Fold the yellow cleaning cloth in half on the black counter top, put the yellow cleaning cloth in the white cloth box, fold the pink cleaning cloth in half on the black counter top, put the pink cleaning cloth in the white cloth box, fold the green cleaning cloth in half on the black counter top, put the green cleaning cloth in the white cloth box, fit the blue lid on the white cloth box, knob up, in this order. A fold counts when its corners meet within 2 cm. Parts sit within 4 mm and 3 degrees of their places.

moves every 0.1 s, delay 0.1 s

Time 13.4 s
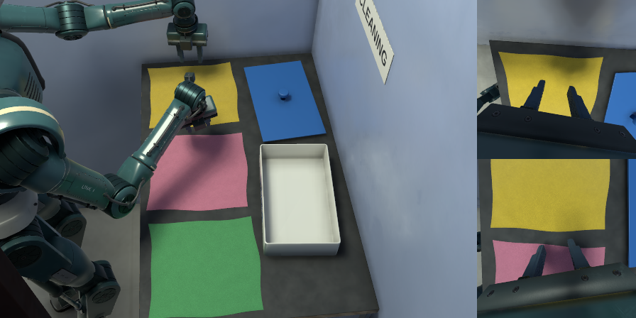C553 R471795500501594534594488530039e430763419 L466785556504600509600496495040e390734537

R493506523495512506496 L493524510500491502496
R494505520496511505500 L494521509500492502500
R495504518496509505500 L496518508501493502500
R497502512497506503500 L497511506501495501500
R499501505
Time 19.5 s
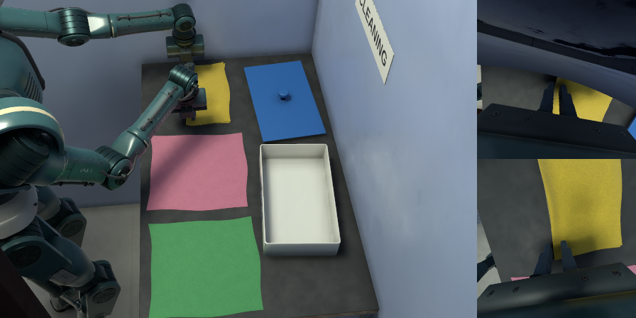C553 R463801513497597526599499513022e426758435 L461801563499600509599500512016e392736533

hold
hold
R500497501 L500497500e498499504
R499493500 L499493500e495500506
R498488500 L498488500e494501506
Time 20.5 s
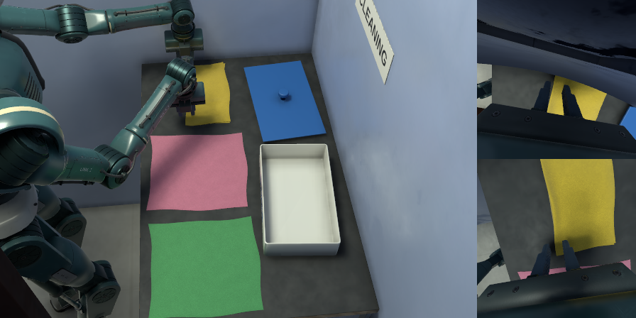C553 R462796513497597526599499513024e425757436 L461795563498600510599501512023e390736536

hold
R500505500500502500500 L500504500500501500500
R499512501500504501500 L498511501500504500500
R498517501500506501500 L497516502500506499500
R498517501500506500500 L497517502500506499500
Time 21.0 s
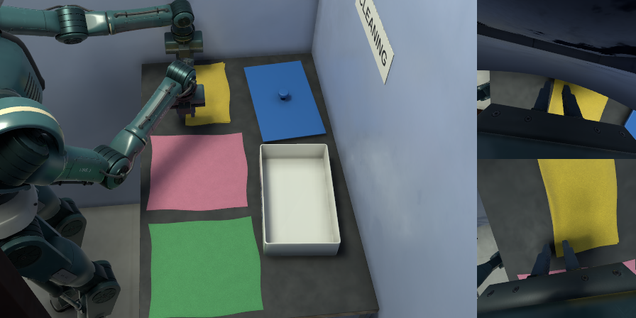C553 R462800513498597526600500508024e424758436 L460799563499600510600500508023e389737535

R498513501500504500500 L498514501
R499508501500502500500 L499509500500502500500
R500508501 L499508500
R499507501 L499507500
R499506500
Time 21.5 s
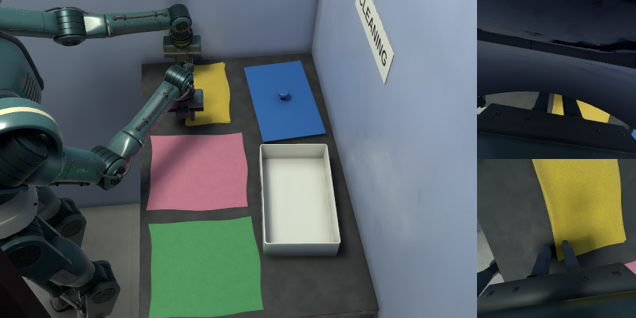C553 R462802513500597526600499504024e423758436 L460801564501599510600499504023e389737535

hold
hold
hold
R500506500499500501492 L500507500500499501493
R502506500 L501507500
R503506500500499502486 L502506500500500502490
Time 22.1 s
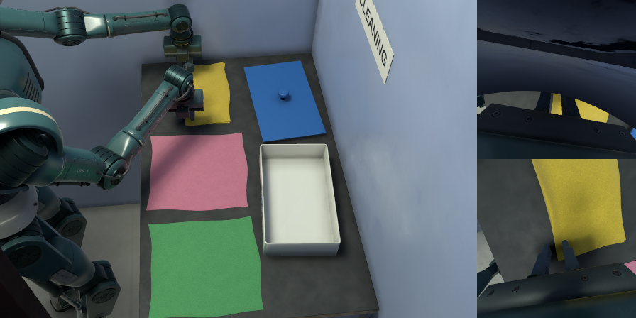C553 R462802513501597526600498503019e423758436 L461801564501599510600498504016e389737535

R502505500500499502500 L502506500
R502506500499500502495 L501506500500500502495
R503506500499500501495 L502506500
R503506499 L501506500
hold
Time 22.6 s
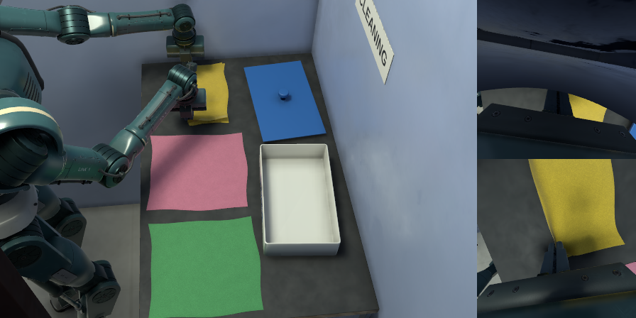C553 R464802514499597526600500504002e425757437 L462801564500600510600500504002e393734533

hold
hold
R508492499500500497500 L506492500500500497500
R514477499500500493500 L512477500501500493500
R517461501500500489500 L518461501501499489500
R519453501501500488500 L520453500501499487500
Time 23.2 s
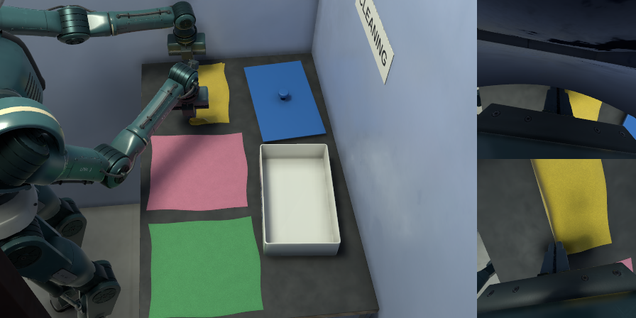C553 R468796514505596526600494504002e426757437 L465795564506599511600493504002e389736536

R523450499501500487500 L524451499501500487500
R527450497501500487500e517491501 L527451497501500487500
R529451496501500487500e521489500 L530452495502500487500
R531454494501500488500 L531454493502500488500
R529460493501500490500 L530460493501500489500
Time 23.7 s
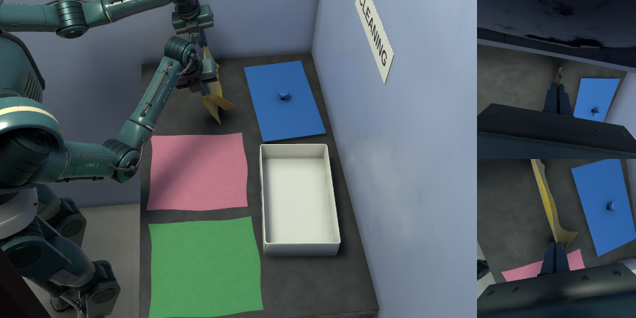C553 R479773513525592529596473503002e432753438 L477772562527595513596472504002e390733538

R526465493501500492500 L527466493500500491500
R521472494500500493500 L521473495501500493500
R516479496500500494500 L516479496501500494500
R509488498 L509489498
hold
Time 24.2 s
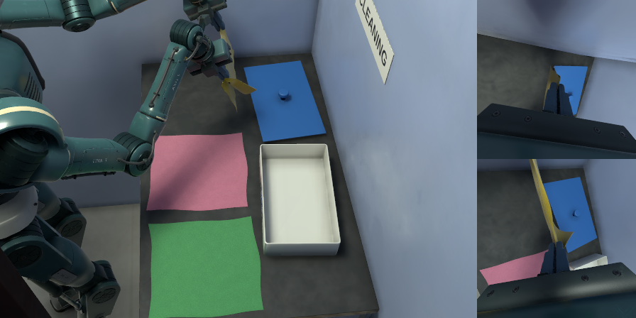C553 R491756510538587530591459503002e440748438 L489755559541590514591458503002e396726536

hold
hold
hold
hold
hold
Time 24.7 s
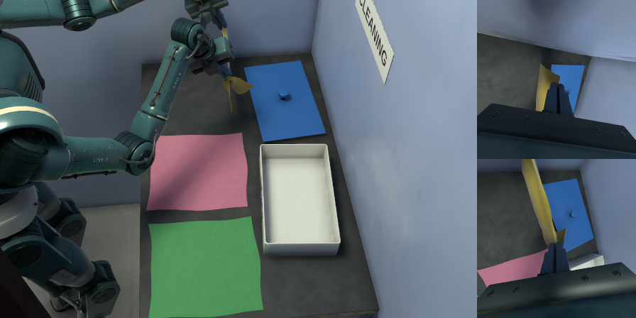C553 R492755510539587530591458503002e440748438 L490754559542590514590457503002e396725536

hold
hold
hold
hold
hold
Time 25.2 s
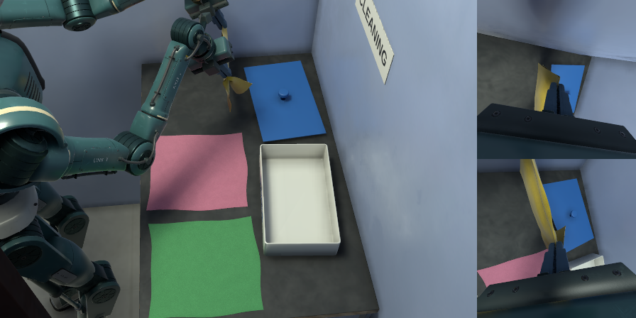C553 R492755510539587530591458503002e440748438 L490754559542590514590457503002e396725536

B500500494
B502501482
L500501499 B504503467
B506504454
B507504443
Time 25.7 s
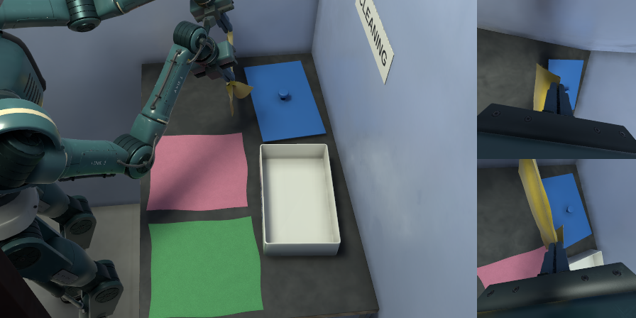C553 R497755502541587527591458497002e441748433 L498754551543590511590457497002e405726534

L500499500 B509504435
B510505428
B510506424
B510506423
B510505424
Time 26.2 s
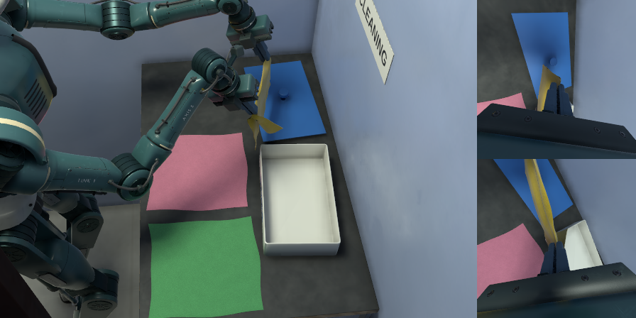C553 R512755470546587516587458474002e440748417 L525754518544590500587457475002e431726524

B509504429
B508504436
B507504446
B505504457
B504502471
